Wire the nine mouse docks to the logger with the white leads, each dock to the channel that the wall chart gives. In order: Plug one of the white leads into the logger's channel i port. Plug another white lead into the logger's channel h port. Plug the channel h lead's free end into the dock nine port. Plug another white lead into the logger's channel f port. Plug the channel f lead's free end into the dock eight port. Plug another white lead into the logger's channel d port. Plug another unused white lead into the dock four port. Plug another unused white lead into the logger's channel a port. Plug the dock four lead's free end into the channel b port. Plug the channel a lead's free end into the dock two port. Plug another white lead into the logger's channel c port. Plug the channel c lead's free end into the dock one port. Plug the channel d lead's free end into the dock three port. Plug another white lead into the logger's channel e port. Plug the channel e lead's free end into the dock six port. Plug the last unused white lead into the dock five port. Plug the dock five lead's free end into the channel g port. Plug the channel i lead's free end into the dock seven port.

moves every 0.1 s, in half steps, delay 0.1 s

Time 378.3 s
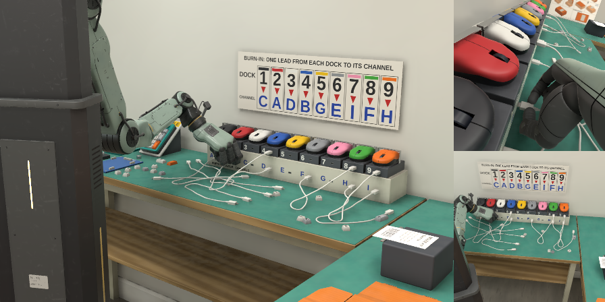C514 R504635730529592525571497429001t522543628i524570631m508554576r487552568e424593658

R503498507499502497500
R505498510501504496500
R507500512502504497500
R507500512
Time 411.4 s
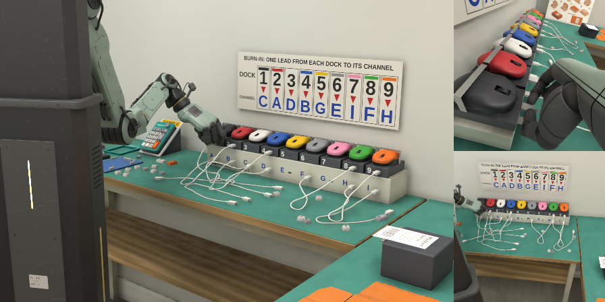C514 R491620743531591527569498428003t520540628i525570631m509554576r486551567e422590668

R497498498t500498500i500501500
R497488498t500496500i500503500
R496480495t500498500i500503499
R494482491500492500500t501499500i500504499m500499503r500499502
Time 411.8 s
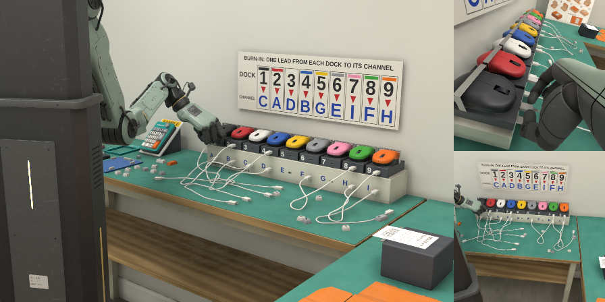C514 R490619743531591527569498428007t520538628i525572631m509554576r486551567e422590668

R489492488500480500500i499502500m500498508r500499506
R485502483500472500500t502501500m500498509r500499506
R481508478499468502500m499499509r500499507
R479510477499464502500m499500506r500499506
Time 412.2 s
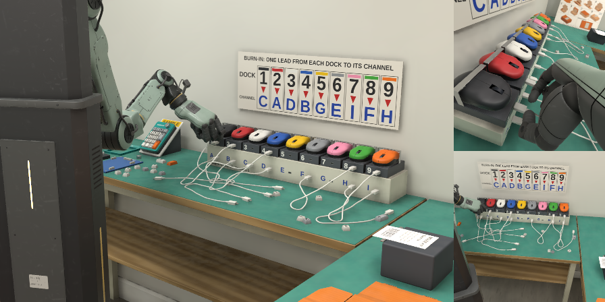C514 R487618740526592531580498440007t522538628i524575631m508552584r486550573e419594658

R479510477500464500500r501499505
R479510477500464500500m500500502r501499504
R479510477500464500500
R479508477500464500500
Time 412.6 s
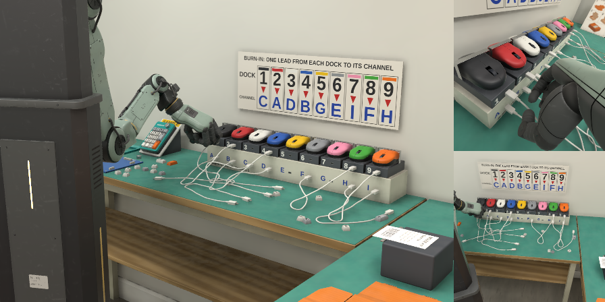C514 R482620735516592536593498464006t522539628i524575631m508552589r487549579e415599644

R479508477500464500500
R481510478502464501500
R481510478501464503500
R478510479499464502500
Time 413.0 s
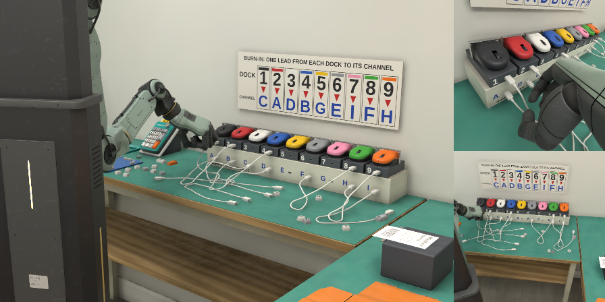C514 R477622730505592539600499491006t522539628i524575631m508552589r487548580e411601631

R478510479500464500500
R480510480500464500500
R481508478500466500500
R481508478500466500500
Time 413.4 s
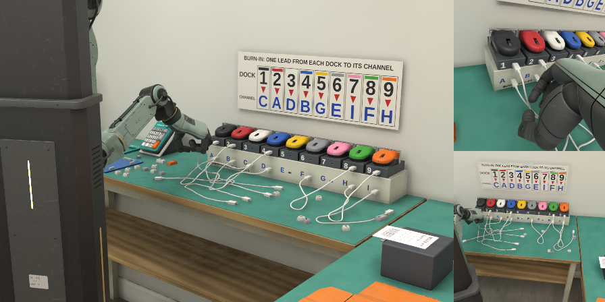C514 R472624725494592538598499519006t522539628i524575631m508552589r487548580e406601622

R480510480499464502500
R480510480499464502500
R480510480500464500500
R480510480500464500500
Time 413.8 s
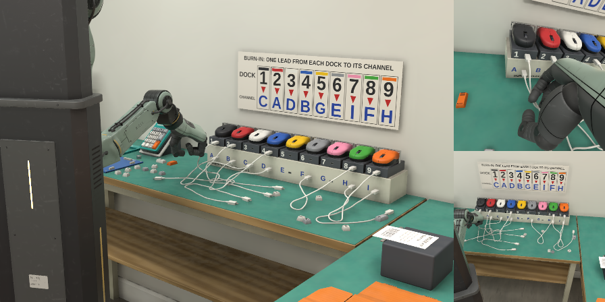C514 R467626721484593534589499545006t522539628i524575631m508552589r487548580e402601617

R480510480500464500500
R480508480500464500500
R479510481497464501500
R479510481497464501500
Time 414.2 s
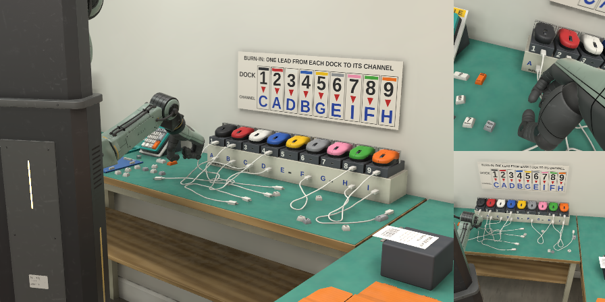C514 R462628716476593528573499568006t522539628i524575631m508552589r487548580e400600616

R479508481500464500500
R477508480500464500500
R477508480500464500500
R479508481499464502500
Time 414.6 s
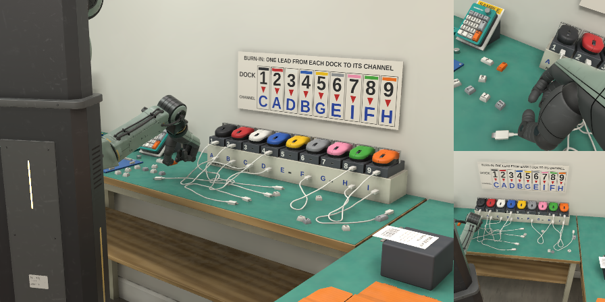C514 R457630711470593520552499585006t522539628i524575631m508552589r487548580e400600617

R480510482497466501500
R484508485497472501500
R489506488500478500500
R493504493500486500500
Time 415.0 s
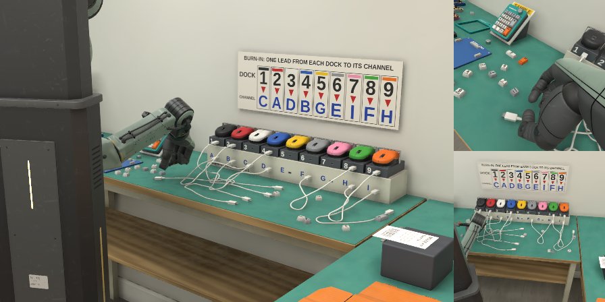C514 R452632707466593511531500595006t522539628i524575631m508552589r487548580e402601619

hold
hold
hold
R484522502499506502500
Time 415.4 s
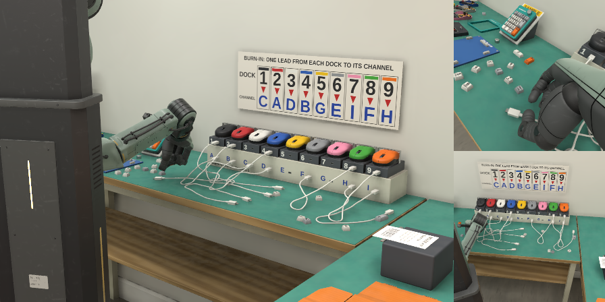C514 R452632707466593510527500596006t522539628i524575631m508552589r487548580e402601620

R471542505500510500500
R475546505
R487540501500504500500
R496524499
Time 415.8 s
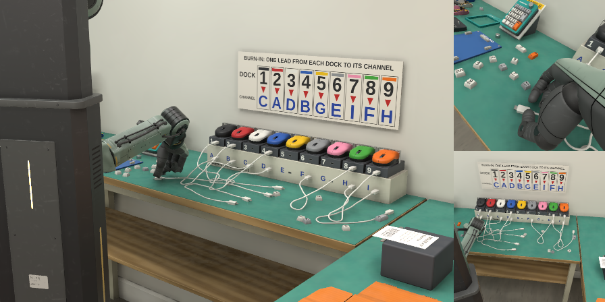C514 R447641708466593511531500595006t522539628i524575631m508552589r487548580e398600615

hold
R500500500
Rt500500501
Ri500498500
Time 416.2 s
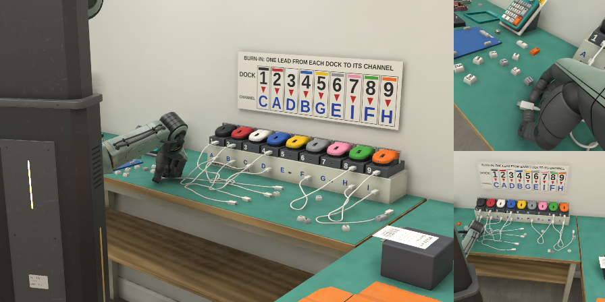C514 R447642708466593511532500595006t522539628i524575631m508552589r487548580e397600615

Rt500504501i500495500
R503500499t500504500
Rt500504500i501495500
Rt500502498i501497498
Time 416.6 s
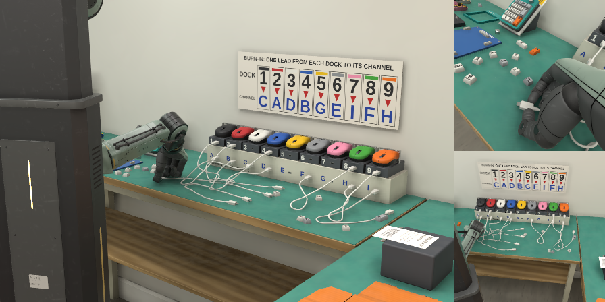C514 R447642708466593511532500595002t523541629i524571631m508552589r487548580e397600615

Rt501509495i502489494m500500497r500500497
Rt502517490i503483489m500500496r500500496
Rt502514493i503486492
Rt501510496i501489495m500500496r500500496
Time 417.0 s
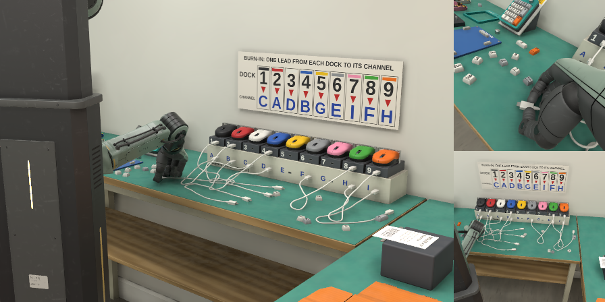C514 R447642708466593511532500595000t523542628i527570630m508552585r487549576e397600615

Rt501508497i499491496m500500496
Rr500500497
Rm500500496r500500497
R500498500
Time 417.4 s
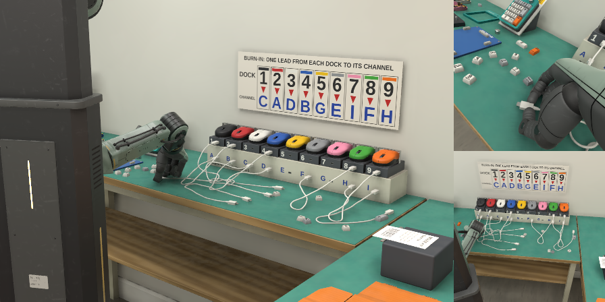C514 R447642708466593511532500595000t523542628i525570631m508552581r487549573e397600615

R500490500m500500496r500501497
R500480500500502500500
R509472501500508500500m500501497r499501497
R519470500500516500500
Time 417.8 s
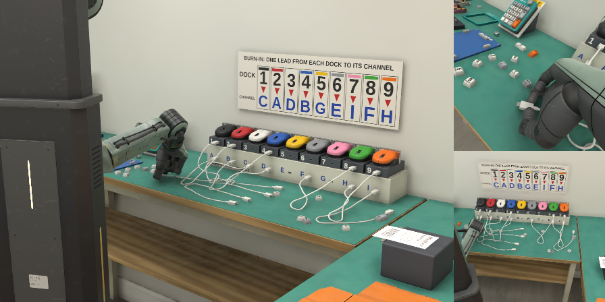C514 R448638708466593512534500594000t523542628i525569631m508552577r487550569e397600615

R529472500500526500500
R535476501500532500500m500501499r500502499
R539480502501534498500t501510495i501489494
R539482502501536498500t502512494i502487493
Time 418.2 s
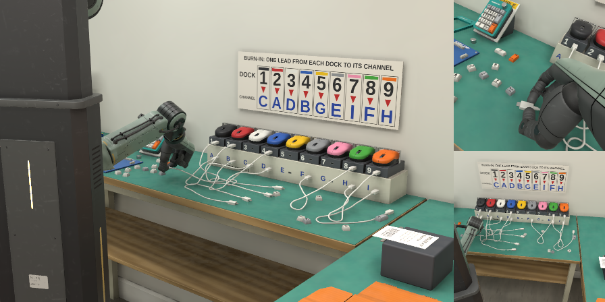C514 R457632708471593521557499582001t522542628i524569630m508554575r486552567e396600615

R539480502501536498500t502514493i502486492
R538480503501534498500t502516492i503484491
R538480503501534498500t503518490i504482489
R539480502499536497500t503519490
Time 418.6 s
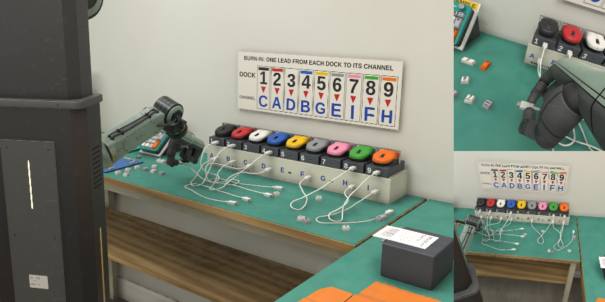C514 R465628709477593528575499566000t523542628i528569631m508554575r486552567e397600614

R538480503498536499500t502517491i500483489
R538480503500536500500t503519490i503481488
R537480502501536498500
R537480502499536497500
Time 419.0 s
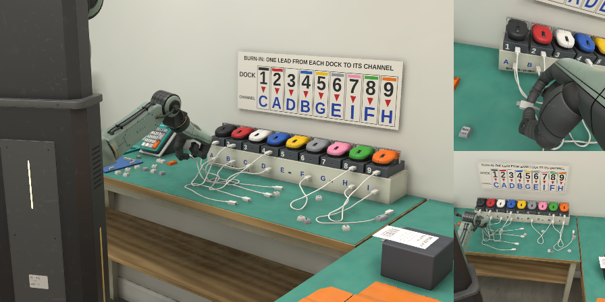C514 R474624710486593533590499543000t523542628i525569631m508554575r486552567e399600616

R538482503499534497500
R538486503499534497500
R538490503498536499500
R538494503500536500500
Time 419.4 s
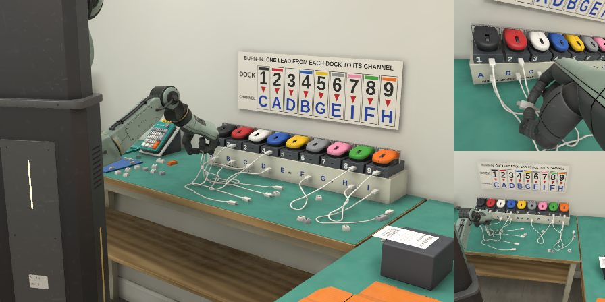C514 R483621710496593536598498517000t522542628i525569631m508554575r486552567e404601620

R538498503501536498500
R537500502498536499500
R536500504498534499500
R538500503498534499500
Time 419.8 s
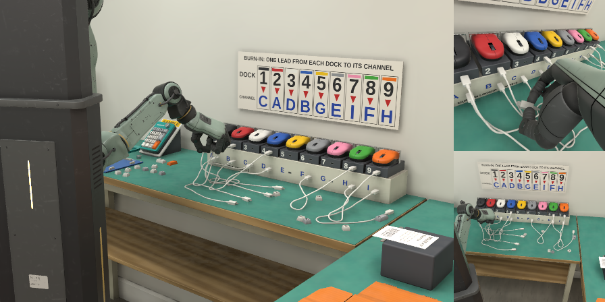C514 R491620711506593536599497490000t522542628i525569631m508554575r486552567e409601626

R538500503498536499500
R537500505498536499500
R537500505498536499500
R537500505498536499500
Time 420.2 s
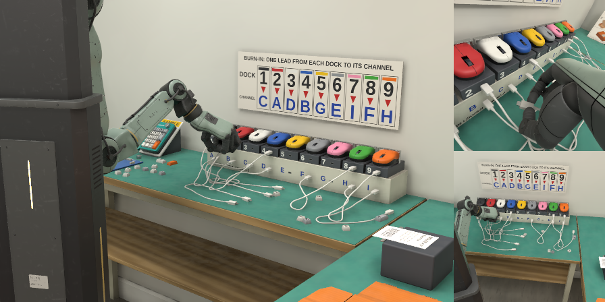C514 R500620712516593532593497463000t522542628i525569631m508554575r486552567e415600635

R537500505498534499500
R538500503498534499500
R538500503498534499500
R536500504498532499500
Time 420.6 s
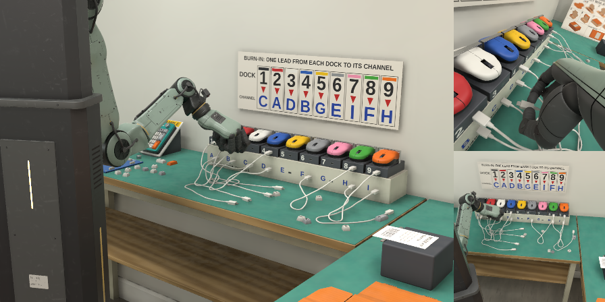C514 R509621713524593526580496440000t522542628i525569631m508554575r486552567e422597645

R528502504498526499500
R519502503500520500500
R511502502t504517491i503483489
Rt503513494i502487492m500501499r500501499
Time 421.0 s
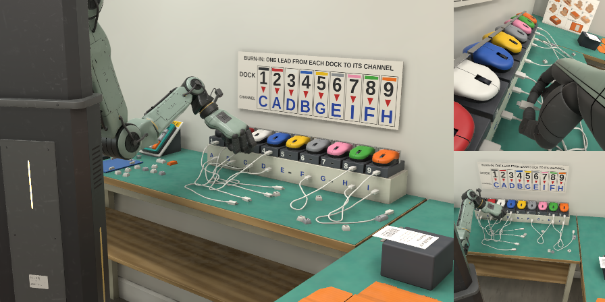C514 R514621713528593522570496429000t522542628i525569630m508554575r486552567e427595652

R500500500498500499500t503509497i501491495r500501498
Rt502508497r500500499
R500500500500500500500
Rm500499501
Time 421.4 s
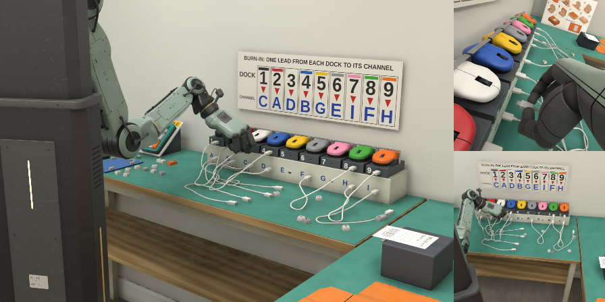C514 R514621713529593522570495429001t524542628i524569630m508555574r486552566e427595652

hold
hold
R508500510503496499500
R516502520506492499500
R514502519504492498500
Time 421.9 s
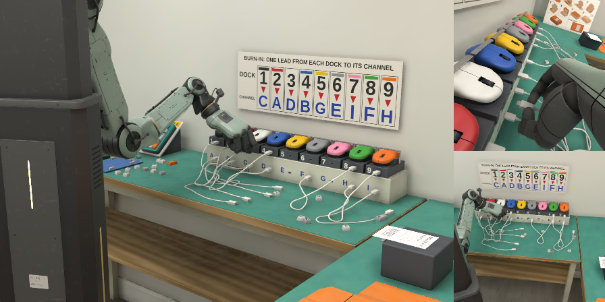C514 R516621715528593524572496431001t524542628i524569630m508554575r486552566e427595652

R510500514
R508498510
R506498509
R506500506
